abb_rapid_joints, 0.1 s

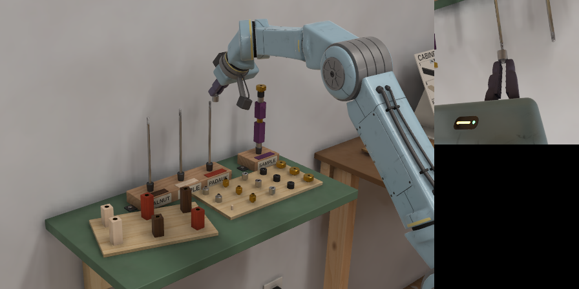R joints 7 40 -5 61 3 47 -31, 792 -98 1129, 66 1 -76, -1 100 0, 8. Torso joints 493. Base. Camera -317 831 1598, 70 -60 -39, -64 -77 1
MoveAbsJ [6.9,39.5,-4.9,60.7,3.1,46.7,-30.7], vmax, fine, tool0;
g_MoveTo 8.1;
Set_torso [493.4];
Set_base [0.0,0.0,0.0];

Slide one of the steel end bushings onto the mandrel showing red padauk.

MoveAbsJ [6.5,43.6,-5.8,52.9,1.6,50.8,-30.1], vmax, fine, tool0;
g_MoveTo 8.3;
Set_base [0.0,-0.1,0.0];
